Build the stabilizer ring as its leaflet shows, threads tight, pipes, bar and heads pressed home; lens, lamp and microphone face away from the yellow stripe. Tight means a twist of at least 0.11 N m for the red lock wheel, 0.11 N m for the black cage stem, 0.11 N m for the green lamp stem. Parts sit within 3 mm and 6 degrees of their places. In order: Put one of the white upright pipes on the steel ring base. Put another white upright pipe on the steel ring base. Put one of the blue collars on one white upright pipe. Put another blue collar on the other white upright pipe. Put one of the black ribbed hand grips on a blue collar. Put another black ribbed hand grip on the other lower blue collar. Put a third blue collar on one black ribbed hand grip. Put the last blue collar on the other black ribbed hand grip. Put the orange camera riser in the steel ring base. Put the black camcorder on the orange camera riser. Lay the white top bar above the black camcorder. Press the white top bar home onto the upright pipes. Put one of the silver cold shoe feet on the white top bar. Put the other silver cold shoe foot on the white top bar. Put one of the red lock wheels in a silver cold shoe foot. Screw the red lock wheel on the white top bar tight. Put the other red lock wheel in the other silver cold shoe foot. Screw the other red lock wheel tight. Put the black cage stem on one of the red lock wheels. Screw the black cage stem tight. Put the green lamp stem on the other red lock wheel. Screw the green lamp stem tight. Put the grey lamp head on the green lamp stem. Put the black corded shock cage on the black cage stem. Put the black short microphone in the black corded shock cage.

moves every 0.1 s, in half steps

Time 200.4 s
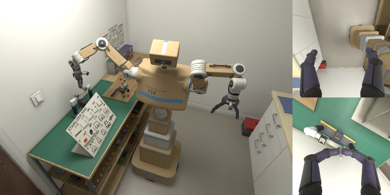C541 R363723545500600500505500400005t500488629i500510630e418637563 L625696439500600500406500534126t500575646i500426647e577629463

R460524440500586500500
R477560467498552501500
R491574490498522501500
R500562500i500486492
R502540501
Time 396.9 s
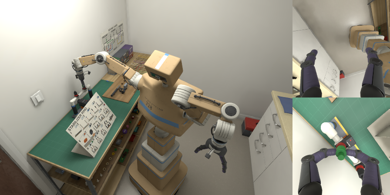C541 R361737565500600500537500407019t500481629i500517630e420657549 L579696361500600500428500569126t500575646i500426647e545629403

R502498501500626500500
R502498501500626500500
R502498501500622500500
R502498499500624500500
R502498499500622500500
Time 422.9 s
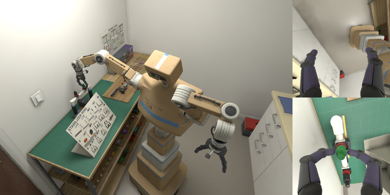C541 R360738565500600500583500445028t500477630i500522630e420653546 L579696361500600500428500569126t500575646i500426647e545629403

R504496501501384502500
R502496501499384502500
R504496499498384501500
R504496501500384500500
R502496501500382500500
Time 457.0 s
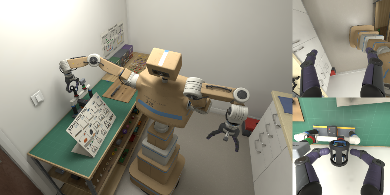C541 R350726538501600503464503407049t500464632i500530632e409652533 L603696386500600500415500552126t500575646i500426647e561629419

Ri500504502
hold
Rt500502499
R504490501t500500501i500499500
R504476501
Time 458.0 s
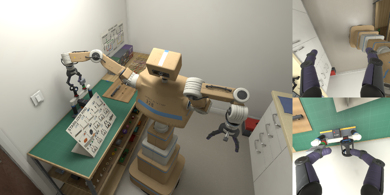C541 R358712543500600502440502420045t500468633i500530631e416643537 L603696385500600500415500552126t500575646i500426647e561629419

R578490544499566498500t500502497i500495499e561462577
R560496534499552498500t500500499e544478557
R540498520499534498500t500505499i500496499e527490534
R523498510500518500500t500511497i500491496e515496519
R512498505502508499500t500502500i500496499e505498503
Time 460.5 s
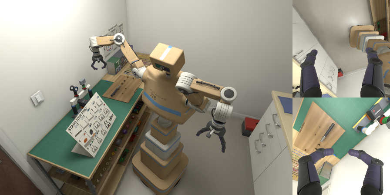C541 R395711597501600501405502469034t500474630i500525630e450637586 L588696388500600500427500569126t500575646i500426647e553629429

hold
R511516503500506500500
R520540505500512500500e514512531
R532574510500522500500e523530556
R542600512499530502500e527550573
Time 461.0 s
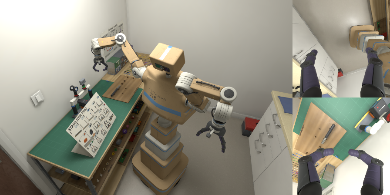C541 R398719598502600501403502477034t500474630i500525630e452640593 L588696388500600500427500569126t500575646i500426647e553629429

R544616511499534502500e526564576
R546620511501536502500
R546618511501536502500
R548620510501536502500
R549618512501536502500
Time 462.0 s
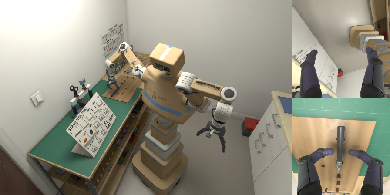C541 R418777603500600500406500534034t500474630i500525630e457668613 L588696388500600500427500569126t500575646i500426647e553629429

R507516502501502502500
hold
hold
R502496499
hold
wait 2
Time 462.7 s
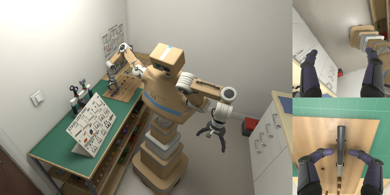C541 R419780604500600500406500535034t500474630i500525630e456669613 L588696388500600500427500569126t500575646i500426647e553629429

R502508501
R501518504
R501524504
R503524503
R502520501
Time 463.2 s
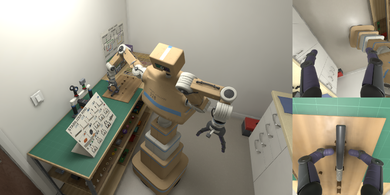C541 R419785604500600500406500535034t500474630i500525630e454672613 L587696388500600500427500569126t500575646i500426647e553629429

R502514499
hold
hold
hold
Rt500507500i500495500
hold
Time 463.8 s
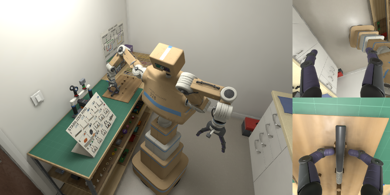C541 R419787604500600500406500535029t500477630i500523630e453673612 L588696388500600500427500569126t500575646i500426647e553629429

hold
Rt500499500i500495500
Rt500496500i500496500
Ri500496500
Rt500498500i500495500
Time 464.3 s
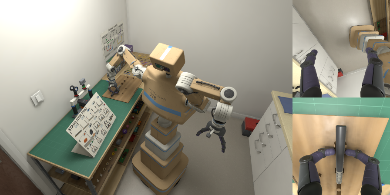C541 R418787604500600500406500535024t500477630i500518630e453673612 L588696388500600500427500569126t500575646i500426647e553629429

hold
Ri500496500
Ri500495500
hold
Rt500504499i500497499
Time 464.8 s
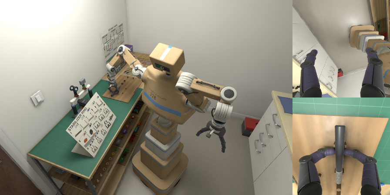C541 R418787604500600500406500535019t500477630i500513631e453673612 L588696388500600500427500569126t500575646i500426647e553629429

Rt500510496i500489493
Rt500516492i500481486
Rt500518490i500475481
Ri500476482
Rt500518490i500474481
hold
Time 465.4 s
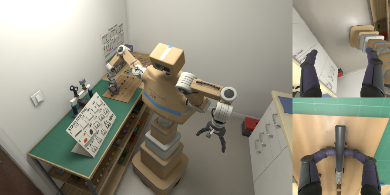C541 R419787604500600500406500535014t500481629i500512630e453673612 L588696388500600500427500569126t500575646i500426647e553629429

hold
hold
R502482499
R501464498500498500500
R502434491500486500500
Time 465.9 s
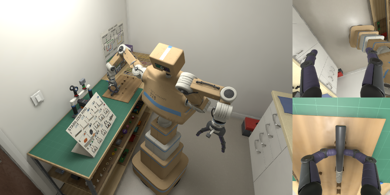C541 R418784604500600500406500534014t500482629i500512630e454671613 L587696388500600500427500569126t500575646i500426647e553629429

R497406480500472500500
R494384469500454500500
R491378457498440501500
R488376454498432499500
R488376454498430499500
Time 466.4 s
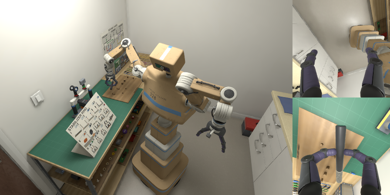C541 R416759597499600499400499499014t500482629i500512630e461657611 L588696388500600500427500569126t500575646i500426647e553629429

R490376453498432499500
R489372451498430499500
R490376453499432498500
R487374452498432499500
R488386455498438499500
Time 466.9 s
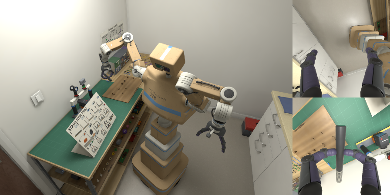C541 R413728585500600499418499442014t500482629i500512630e464641601 L588696388500600500427500569126t500575646i500426647e553629429

R490402461497446497500
R495430474499462498500
R498456484498476499500
R502478491498488501500
R501490498
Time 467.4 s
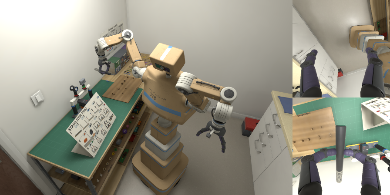C541 R411709577503600498445500417014t500482629i500512630e464632591 L588696388500600500427500569126t500575646i500426647e553629429

R502496501500500500500
hold
hold
R504496499 B501500501
B506502508
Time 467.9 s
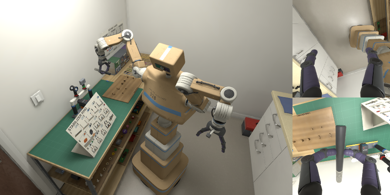C541 R411709577503600498445500417014t500482629i500512630e464632591 L588696388500600500427500569126t500575646i500426647e553629429

B516505520
B527509533
B535512543
B539513548
B539513549
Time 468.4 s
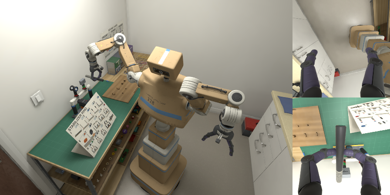C541 R397709547503600498455500411014t500482629i500512630e448632567 L596696380500600500420500559126t500575646i500426647e557629417

B534511542
B526508532
B514504517
hold
hold
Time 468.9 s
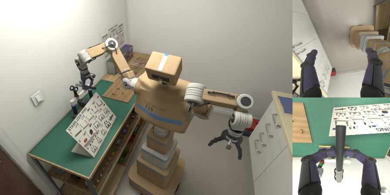C541 R389709523503600499464500407014t500482629i500512630e439632548 L602696375500600500414500552126t500575646i500426647e560629409

hold
hold
hold
hold
hold
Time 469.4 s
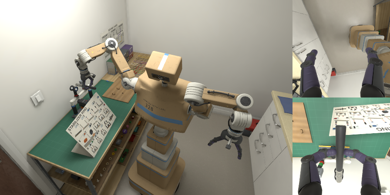C541 R389709523503600498464500407014t500482629i500512630e438632548 L602696375500600500415500552126t500575646i500426647e560629409

R503512503501500502500
R502530501
R502548499501500504500
R500558500502500506500
R502548501
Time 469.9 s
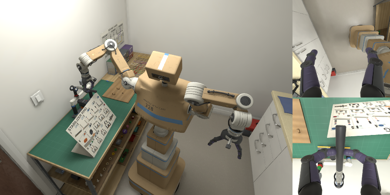C541 R389719523501600499464500407014t500482629i500512630e435637552 L602696376500600500415500552126t500575646i500426647e560629409

R504528501
R504510501
hold
hold
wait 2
R499496502
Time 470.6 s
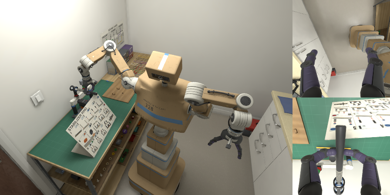C541 R389723524501600499464500407014t500482629i500512630e434639554 L602696376500600500414500552126t500575646i500426647e560629409

R493496504
R491498504
R491498504
R491496506
R491496506
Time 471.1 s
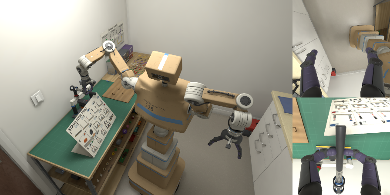C541 R386724524501600499464500407014t500482629i500512630e432639553 L602696376500600500415500552126t500575646i500426647e560629409

R489496507
R487496505
R482496509
R476496510
R474498513
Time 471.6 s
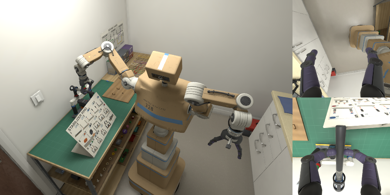C541 R381724526501600499464500407014t500482629i500512630e430640550 L602696376500600500414500552126t500575646i500426647e560629409

R476498512
R480496511
R484496508
R486496508
R485496506
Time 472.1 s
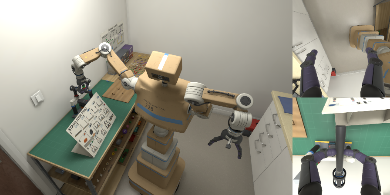C541 R376724529501600499464500407014t500482629i500512630e427641547 L602696376500600500415500552126t500575646i500426647e560629409

R482496509
R478498510
R472500513503500503500
R471500514503500505500
R471498514502500506500
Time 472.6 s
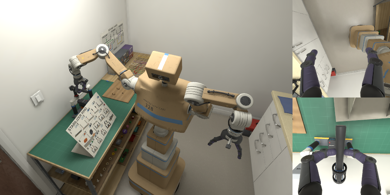C541 R368724531500600500464500407014t500482629i500512630e423642544 L602696376500600500415500552126t500575646i500426647e560629409

R471498514502500506500
R472498513
R472496513
R474496513
R478496510
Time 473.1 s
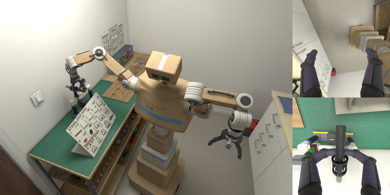C541 R360725535498600501464500407014t500482629i500512630e418644539 L602696376500600500414500552126t500575646i500426647e560629409

R489496505
hold
hold
hold
R502496501
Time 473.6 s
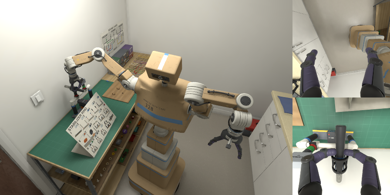C541 R358725535497600501464500407014t500482629i500512630e417645538 L602696376500600500414500552126t500575646i500426647e560629409

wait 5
R504496499
hold
hold
hold
R504496501
hold
hold
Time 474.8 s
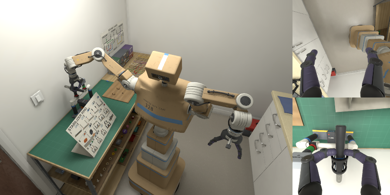C541 R358725535497600501464500407014t500482630i500512630e417645538 L602696376500600500414500552126t500575646i500426647e560629409

hold
R504496501t500509495i500485491
Rt500501500i500499500
Rt500498500i500502500
Rt500496500i500504500
Rt500490499i500512499
Rt500490500i500513499
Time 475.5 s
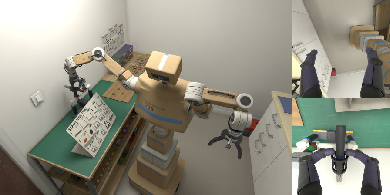C541 R358725535497600501464500407028t500474630i500519630e417645538 L602696376500600500414500552126t500575646i500426647e560629409

Rt500496500i500509500
Rt500502500i500503500
hold
Rt500502500
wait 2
R504486501
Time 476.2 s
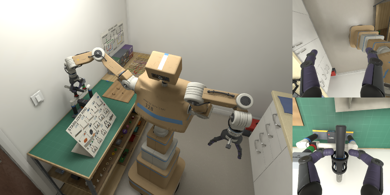C541 R358725535497600501464500407034t500474630i500525630e417645538 L602696376500600500415500552126t500575646i500426647e560629409

R504470501
R513450503499500498500t500492503i500513508
R526432506t500488511i500515514
R542422512499500498500t500485514
R554422515498500499500i500509508
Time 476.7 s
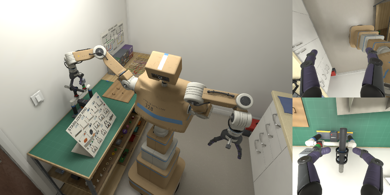C541 R363712536498600501464500407060t500463639i500539642e422638536 L602696376500600500415500552126t500575646i500426647e560629409

R551436514497500497500
R540454510499500496500
R522474507
R511488501t500498500
hold
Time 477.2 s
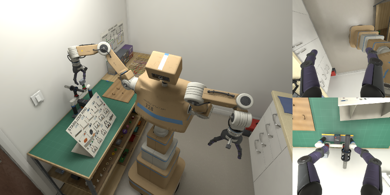C541 R370702538499600500464500407069t500458644i500543645e429632536 L602696376500600500414500552126t500575646i500426647e560629409

hold
hold
hold
hold
hold
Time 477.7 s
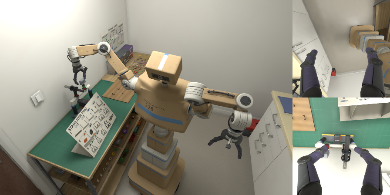C541 R371702538500600500464500407070t500456645i500543646e429632535 L602696376500600500415500552126t500575646i500426647e560629409

hold
hold
hold
hold
hold
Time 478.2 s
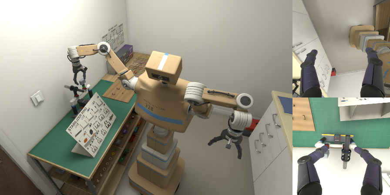C541 R370702538500600500464500407070t500456645i500543646e429632535 L602696376500600500415500552126t500575646i500426647e560629409

done
